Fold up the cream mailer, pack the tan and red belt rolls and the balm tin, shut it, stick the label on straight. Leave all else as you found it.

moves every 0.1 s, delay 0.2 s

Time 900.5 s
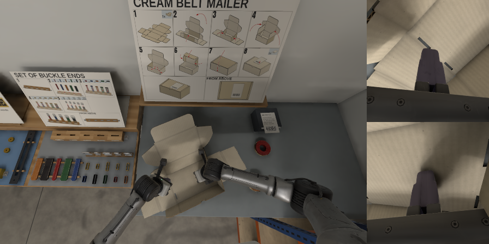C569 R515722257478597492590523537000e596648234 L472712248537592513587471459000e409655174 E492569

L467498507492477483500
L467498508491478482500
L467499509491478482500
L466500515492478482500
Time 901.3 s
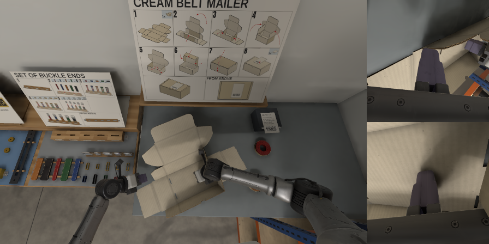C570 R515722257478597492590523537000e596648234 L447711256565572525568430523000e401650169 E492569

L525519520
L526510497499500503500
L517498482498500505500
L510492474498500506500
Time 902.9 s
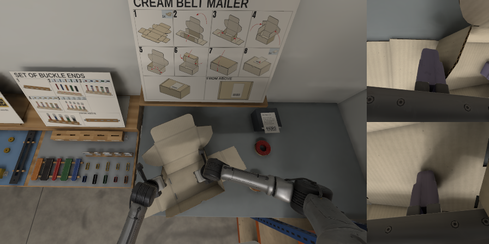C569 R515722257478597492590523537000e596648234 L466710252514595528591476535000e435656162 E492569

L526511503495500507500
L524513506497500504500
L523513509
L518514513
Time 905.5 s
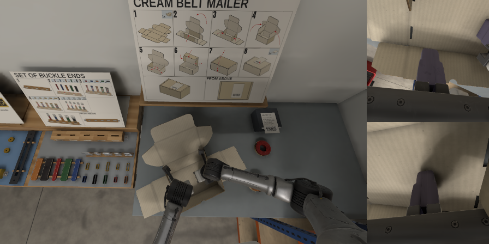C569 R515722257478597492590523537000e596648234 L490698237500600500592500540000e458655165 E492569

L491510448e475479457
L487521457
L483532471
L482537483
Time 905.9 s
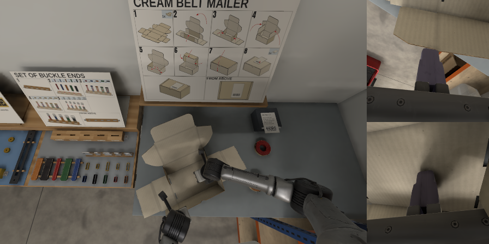C570 R515722257478597492590523537000e596648234 L487700214500600500592500540000e450646144 E492569

L481531497
L479521506
L480511516
L483504523
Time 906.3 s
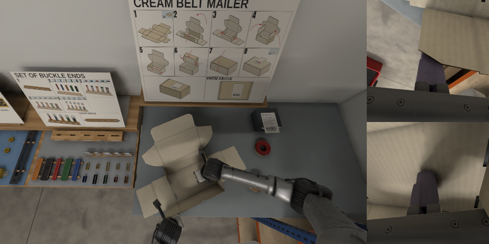C569 R515722257478597492590523537000e596648234 L478715209500600500592500540000e440645140 E492569

L489500528
L494499529
L501500529
L506500529e507513525
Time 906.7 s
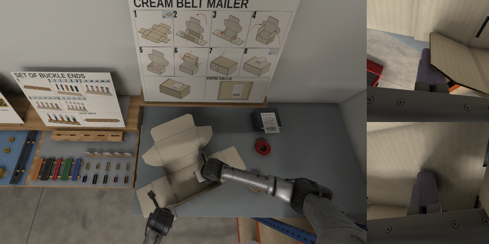C569 R515722257478597492590523537000e596648234 L474716219500600500592500540000e439650148 E492569

L512500527
L515499525
L520499522
L523499518
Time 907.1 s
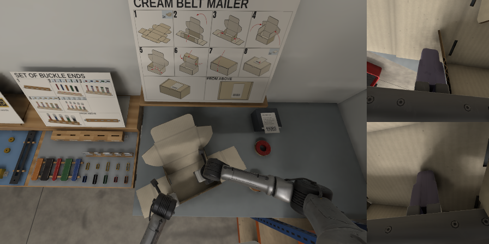C569 R515722257478597492590523537000e596648234 L478716230500600500592500540000e444654158 E492569

L526502513
L527505508
L524509501
L519510496
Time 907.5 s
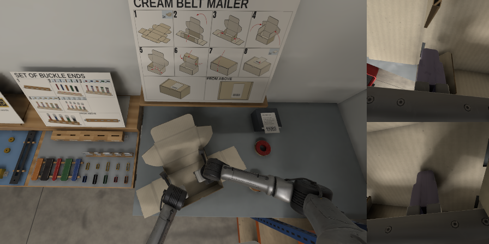C569 R515722257478597492590523537000e596648234 L489717236500600500592500540000e452656165 E492569

L511507495
L504503497
hold
hold
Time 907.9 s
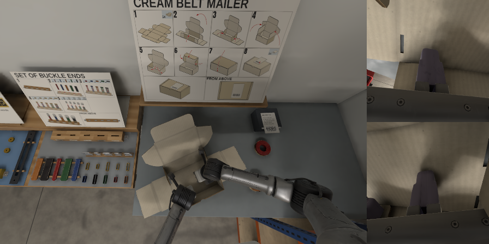C569 R515722257478597492590523537000e596648234 L494719235500600500592500540000e455656165 E492569

hold
hold
L506494514
L511484525
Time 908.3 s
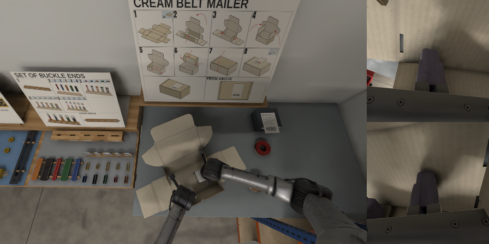C569 R515722257478597492590523537000e596648234 L494719235500600500592500540000e455656165 E492569

L507465524
R499502500499500500530 L496453512500502500540e502501504
R501483502499499500500e507494508 L488457506500512499540e488504505
R505462505499498500500e516487512 L485470506499522499540e477508511
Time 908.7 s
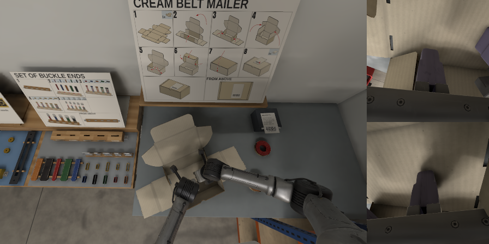C569 R515722257478597492590523537000e596649234 L497709242500600500592500539000e459656170 E492569

R518452510500499498500 L485484506499529499540
R531457512501500496540 L486493505499531499540
R541468515502500495540 L486498503499531498540
R547480519503499494540 L486499504499531498540
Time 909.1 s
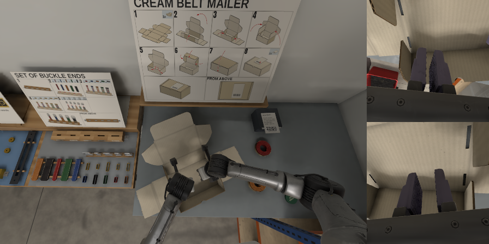C569 R520707259480598492590522538027e602644237 L491698245501600499600499508014e452659174 E492569

R550497522503500494540 L486499505499531498540
R550511522502500494534 L487499504499531498540
R549521521502500494500 L486499504500531499540
R546526521503500494500 L486498504500531499540
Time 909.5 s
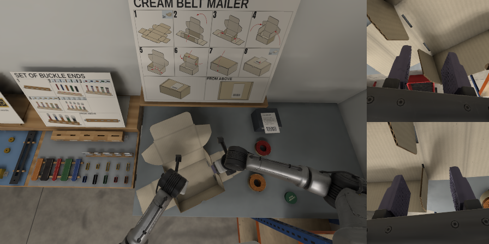C569 R539702267488599495591513539063e616633239 L485697246503600497593496463050e438661181 E492569

R541534518502500495500 L486498504499530498500
R533537515502500496500 L486499504499530498500
R520526508 L486499504499531498500
L487499504499529499500
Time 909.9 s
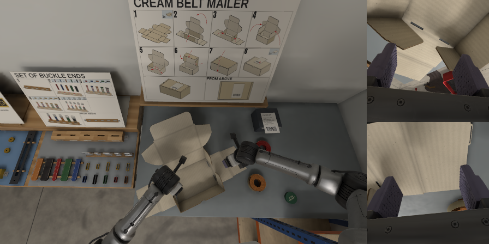C569 R558714275496600498592505540083e621629238 L480696248504600495567494426086e426661189 E492569

L492499502499518499500
R500500500
hold
hold
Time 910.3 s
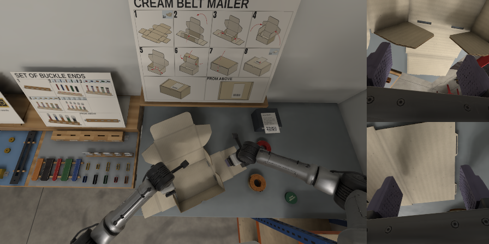C569 R561718276497600499592503540083e620630237 L475696250503600492539492408094e416659197 E492569

hold
hold
R499500500
L501500500
L501500500
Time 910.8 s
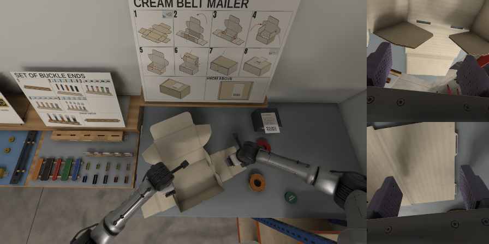C569 R561718276497600499592503540083e620630237 L475696249503600492540492409094e416659197 E492569

hold
hold
L500504499
L501507498501501500500
L501509497
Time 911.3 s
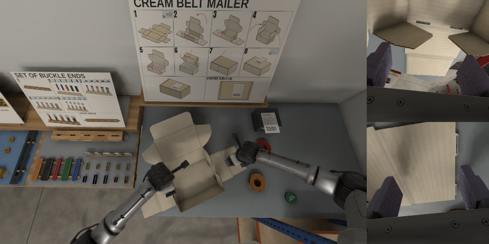C569 R561718276497600499592503540083e620630237 L476696249503600492540492409094e416659196 E492569

L501509497
L501509498
L501508498501500500500
L503505495
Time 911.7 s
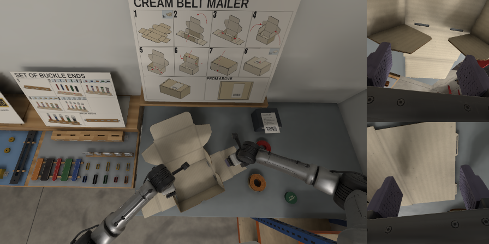C569 R561718276497600499592503540083e620630237 L476700248503600493539492408094e416659195 E492569

L504504489
L506503486499500500500
L505504486
L505505488499500500500
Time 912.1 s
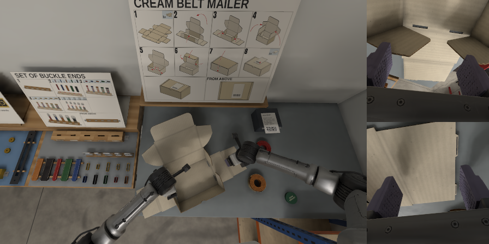C569 R561718277497600499592503540083e620630237 L477701247503600495539494408094e416659194 E492569

L504506490500500501485
L503506491501500501500
L503506492502500501470
L501506495
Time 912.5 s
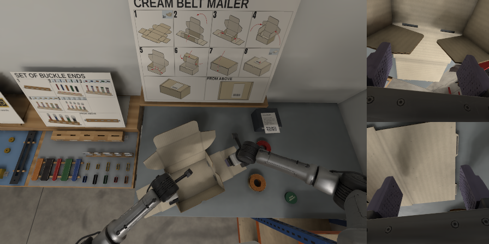C569 R561718276497600499592503540083e620630237 L479701242501600497539497408094e416659190 E492569

L500506498499500500460
L499507500499500500468
L499507500499500500463
L499507500
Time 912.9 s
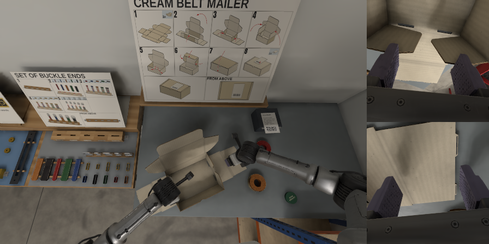C569 R561718276497600499592503540083e620630237 L480702240501600498540498408071e416659189 E492569

L500506500500501500467
L500506500
L499506500501500501500
L499506501502500501500
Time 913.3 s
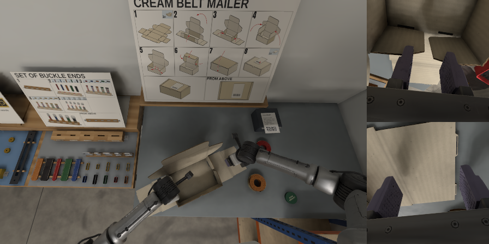C569 R561718276497600499592503540083e620630237 L480704241501600497539497408036e416659189 E492569

L499506501503500501500
hold
hold
R500508500e497502503 L499505500
